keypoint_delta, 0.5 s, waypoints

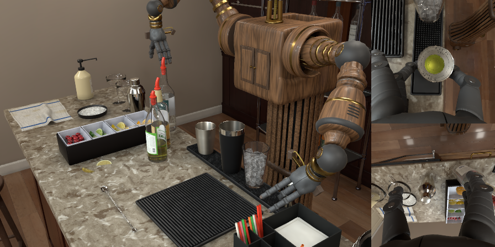R -149 463 1812, 0 100 0, 53 0 -85, 126, tips 0 -75 145, 23 74 147, 0 74 147, -23 74 147. L 299 705 1006, -29 82 50, 87 0 50, 41, tips 0 31 145, 23 -99 133, 0 -29 146, -23 -99 133. Camera 762, -2 41 91, 100 4 0

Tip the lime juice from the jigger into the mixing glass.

R500500500 L500500500489500494511500507t500493500i500496496m500507500r500496496
